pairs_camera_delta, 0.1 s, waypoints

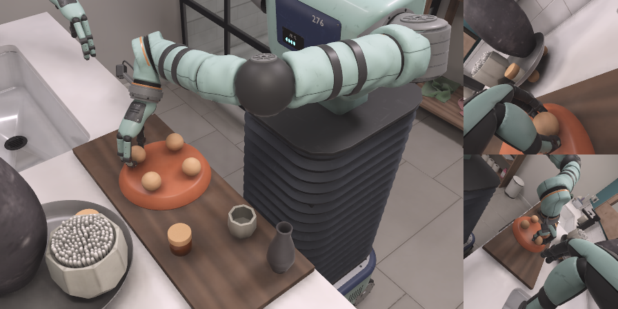R -321 -239 994, -1 74 68, 55 57 -61, 81, tips 13 -10 103, 18 89 104, 3 90 105. L -196 -1 938, -1 73 68, 33 -64 70, 32, tips 13 -16 104, 18 -61 105, 3 -61 105. Base. Camera 696, 0 -74 -68

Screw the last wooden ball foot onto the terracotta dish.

R: position x=+1 y=+0 z=-1 rotation rx=-0.1 ry=-0.7 rz=-0.1 thumb thumb_x=+0 thumb_y=+0 thumb_z=+0 | L: position x=+0 y=-1 z=+1 rotation rx=-0.3 ry=+30.0 rz=+27.3 grip=-18 thumb thumb_x=+3 thumb_y=-35 thumb_z=-13 index index_x=-1 index_y=+23 index_z=-8 middle middle_x=+1 middle_y=+12 middle_z=-4 | base forward=+1 left=-1 turn_left=+0.0
